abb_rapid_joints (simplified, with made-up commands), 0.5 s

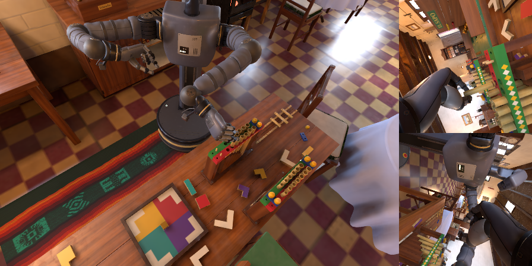R joints 99 60 -76 102 -18 76 46, 418 -122 1121, 31 84 -44, -93 35 2, 14, tips 15 27 124, 15 67 125, 6 43 74, -10 40 66, -21 39 60. L joints 115 9 -121 66 53 -98 30, 674 226 1076, -6 92 -38, -100 -7 -3, 2, tips 15 -34 124, 16 -58 126, 7 -45 63, -10 -42 56, -22 -42 51. Torso joints 572. Base. Camera 1093 72 1730, -53 3 -84, -7 99 8
T_ROB_R: MoveAbsJ [98.6,60.4,-76.3,101.9,-18.3,76.0,45.5], v10, fine, tool0;
T_ROB_R: g_MoveTo 13.7;
T_ROB_R: Set_thumb [14.6,26.5,123.9];
T_ROB_R: Set_index [15.1,67.2,125.2];
T_ROB_R: Set_middle [6.2,43.3,74.0];
T_ROB_R: Set_ring [-9.7,40.2,66.1];
T_ROB_R: Set_little [-21.4,39.2,59.7];
T_ROB_L: MoveAbsJ [115.3,8.7,-120.6,66.1,53.3,-97.6,29.7], v10, fine, tool0;
T_ROB_L: g_MoveTo 2.5;
T_ROB_L: Set_thumb [14.9,-34.3,124.3];
T_ROB_L: Set_index [15.7,-58.2,125.7];
T_ROB_L: Set_middle [6.6,-45.3,62.9];
T_ROB_L: Set_ring [-9.9,-42.5,55.9];
T_ROB_L: Set_little [-22.0,-42.0,50.5];
Set_torso [571.9];
Set_base [0.0,0.0,0.0];

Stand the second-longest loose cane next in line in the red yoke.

T_ROB_R: g_MoveTo 13.9;
T_ROB_R: Set_thumb [14.7,26.3,123.9];
T_ROB_R: Set_index [15.0,66.8,125.1];
T_ROB_R: Set_middle [6.1,43.5,74.2];
T_ROB_R: Set_ring [-9.9,40.0,65.9];
T_ROB_R: Set_little [-21.1,38.5,59.0];
T_ROB_L: MoveAbsJ [114.3,8.6,-121.1,66.7,52.3,-97.8,30.9], v30, fine, tool0;
T_ROB_L: g_MoveTo 0.5;
T_ROB_L: Set_thumb [15.8,-46.7,120.4];
T_ROB_L: Set_index [17.5,-46.9,121.6];
T_ROB_L: Set_middle [6.6,-45.2,62.7];
T_ROB_L: Set_ring [-10.0,-42.7,55.7];
T_ROB_L: Set_little [-21.6,-42.0,50.4];
